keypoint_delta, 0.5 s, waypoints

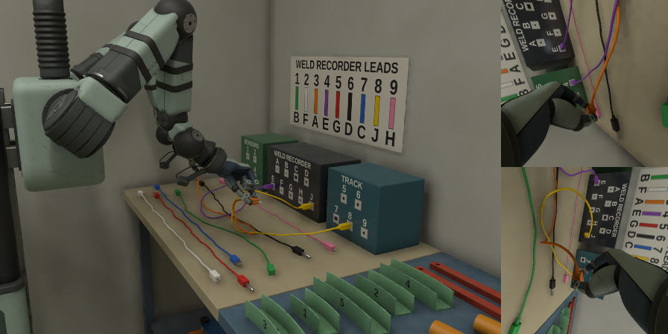R 2 344 1069, 54 75 -37, 56 1 83, 3, tips 12 28 104, 13 51 106, 6 37 55, -8 35 49. L -169 391 1532, -3 71 70, -99 -11 7, 3, tips 12 -28 104, 13 -50 106, 6 -37 55, -9 -35 49. Base. Camera 466, 0 24 97, 100 0 0

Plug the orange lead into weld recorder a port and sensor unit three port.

R449478589527501546512501543t501507498i501492497m500500500r500500500 L500492521553497502540499491t501492498i501507497m500500499r500500499 B500500500
